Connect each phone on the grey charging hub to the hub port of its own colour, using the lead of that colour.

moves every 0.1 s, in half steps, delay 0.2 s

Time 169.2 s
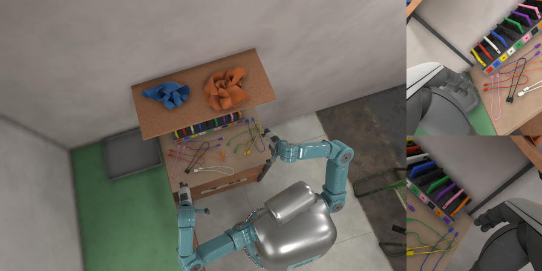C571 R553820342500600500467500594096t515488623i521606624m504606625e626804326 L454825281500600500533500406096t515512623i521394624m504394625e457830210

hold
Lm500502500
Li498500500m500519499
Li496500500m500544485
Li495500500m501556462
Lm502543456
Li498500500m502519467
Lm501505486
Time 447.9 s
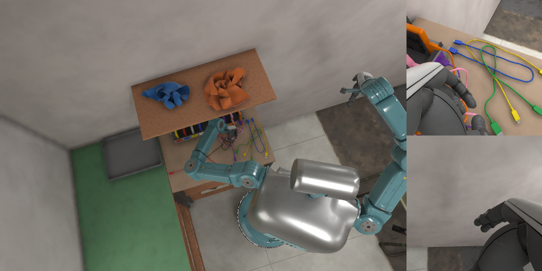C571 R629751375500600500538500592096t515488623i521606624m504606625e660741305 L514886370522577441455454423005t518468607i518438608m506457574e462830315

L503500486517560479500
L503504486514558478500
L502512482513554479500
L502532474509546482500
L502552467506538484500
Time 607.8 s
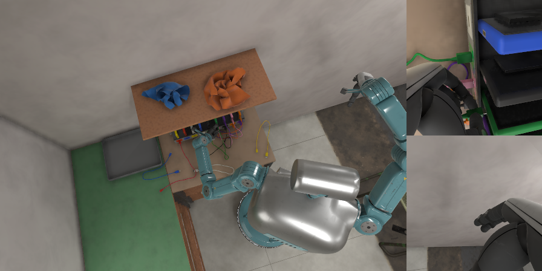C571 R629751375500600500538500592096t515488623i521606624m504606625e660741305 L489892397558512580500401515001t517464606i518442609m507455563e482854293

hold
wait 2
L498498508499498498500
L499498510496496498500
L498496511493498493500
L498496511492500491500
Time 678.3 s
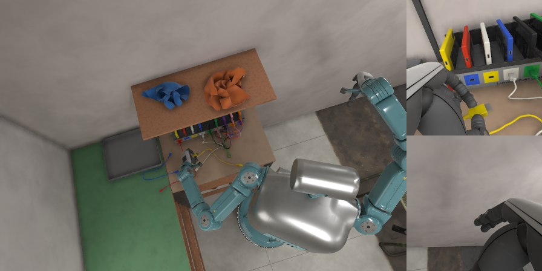C571 R629751375500600500538500592096t515488623i521606624m504606625e660741305 L453891350539587530562500422003t518467607i519441608m507455563e480831255

L507536536501434502500
L508532533500432500500e628614573
L511524534500430500500e607584577
L509516535501430502500e583560577
L509510535501432502500e562544579
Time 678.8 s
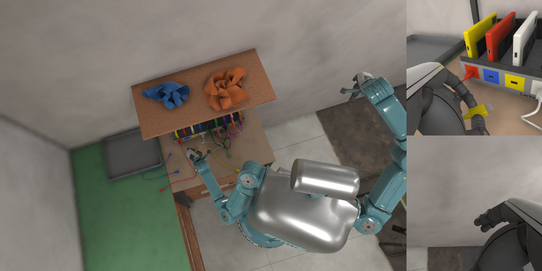C571 R629751375500600500538500592096t515488623i521606624m504606625e660741305 L455900361513586549597500475003t518467607i519441608m507455563e509859268

L505512540501438502500e537534581
L500520546501448502500e513526580
L491530552501464502500t501493496i501507496e486516572
L488536554500478500500t501493497e462504559
L487530545498490501500t501496498i500504498e457498543
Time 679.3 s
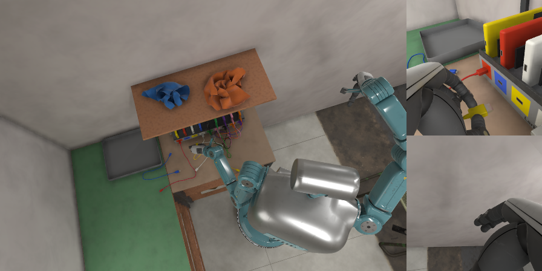C571 R629751375500600500538500592096t515488623i521606624m504606625e660741305 L455904371488585551598501522003t518467607i519441608m507455563e518867284

L490516531e466496525
L494506516500500500500e479498512
L499500506m500500501
L500500500
hold
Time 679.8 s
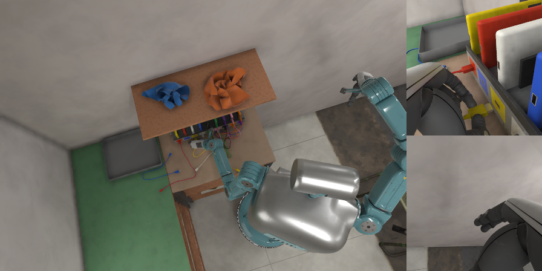C571 R629751375500600500538500592096t515488623i521606624m504606625e660741305 L452909380484585549596502528004t518467606i518441608m507455563e510867294

hold
L499500503498498504500e495498503
L500498507497498507500e488498508
L499498510497498507500
L498500508496498505500e486496507
L500500507e479494504
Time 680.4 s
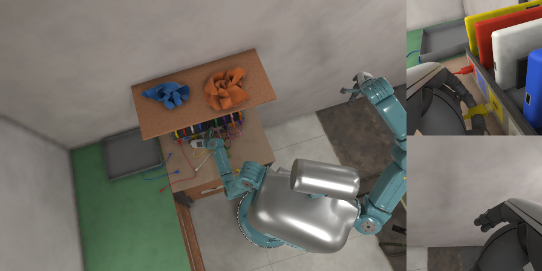C571 R629751375500600500538500592096t515488623i521606624m504606625e660741305 L452909380481585548596505529004t518467606i518441608m507455563e508867295

L496498505e478494500
L498500504e481496501
L497500507e482494502
hold
hold
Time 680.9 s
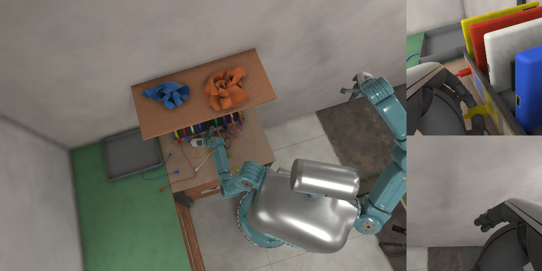C571 R629751375500600500538500592096t515488623i521606624m504606625e660741305 L451909382479586547595507530004t518467606i518441608m507455563e504865296

Lt501495498i501506497
Lt501494498
Lt501493497i502507496m500500499
L499500503t501488495i502511494m499500500
L499498506t502483491i503516490
L498498508t502482491
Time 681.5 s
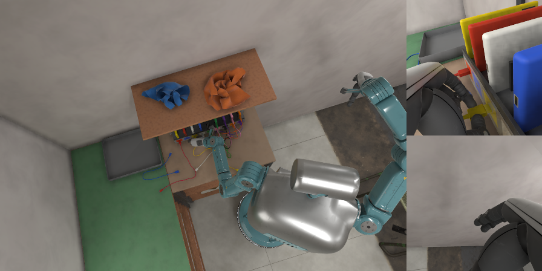C571 R629751375500600500538500592096t515488623i521606624m504606625e660741305 L451909382479586547595507530003t518467606i519441608m507455563e503865296

L498498511503500501500t502482490i503517489m501500500
L499498513504496499500i503517489
L501498512506490494500
L501498512502496496500
L496500508498514508500
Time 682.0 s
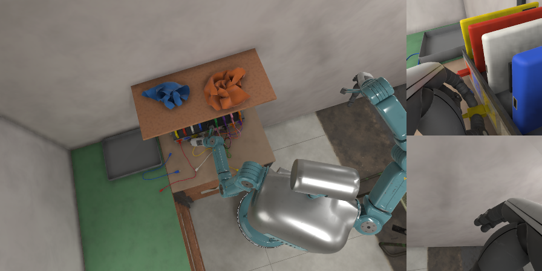C571 R629751375500600500538500592096t515488623i521606624m504606625e660741305 L451909383479585547595506531003t517466606i520441608m507455563e503865297

L496500508498518511500
L498498508499504503500
L501498509502494496500
L501498509502494496500
hold
